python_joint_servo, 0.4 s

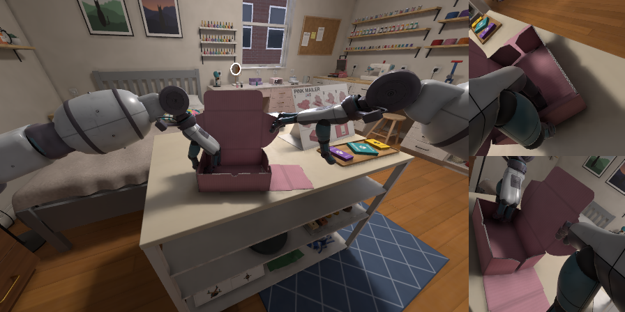R joints 127 65 -74 114 94 -54 1, 743 -200 933, 14 16 -98, 65 73 21, 119, tips 21 -45 129, 30 160 131, 6 160 131. L joints 124 45 -77 100 101 -79 -34, 743 127 836, 0 22 -98, -5 98 22, 3, tips 22 -46 152, 29 -69 151, 7 -70 151. Torso joints 217. Base. Head 1 32. Camera 284 1 1184, 85 2 -53, 2 -100 0
right.servo_j([2.211, 1.139, -1.291, 1.983, 1.642, -0.942, 0.015])
right.gripper.move(0.119)
right.move_thumb(0.021, -0.045, 0.129)
right.move_index(0.030, 0.160, 0.131)
right.move_middle(0.006, 0.160, 0.131)
left.servo_j([2.167, 0.784, -1.336, 1.737, 1.763, -1.384, -0.585])
left.gripper.move(0.003)
left.move_thumb(0.022, -0.046, 0.152)
left.move_index(0.029, -0.069, 0.151)
left.move_middle(0.007, -0.070, 0.151)
torso.move(0.217)
base.move(0.000, 0.000, 0.000)
head.move(0.020, 0.558)

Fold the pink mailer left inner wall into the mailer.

right.servo_j([2.210, 1.134, -1.292, 1.977, 1.643, -0.943, 0.012])
right.move_index(0.031, 0.160, 0.131)
left.servo_j([2.055, 0.852, -1.253, 1.732, 1.871, -1.259, -0.705])
left.gripper.move(0.000)
left.move_thumb(0.026, -0.076, 0.139)
left.move_index(0.029, -0.055, 0.145)
left.move_middle(0.007, -0.066, 0.150)
head.move(0.021, 0.559)
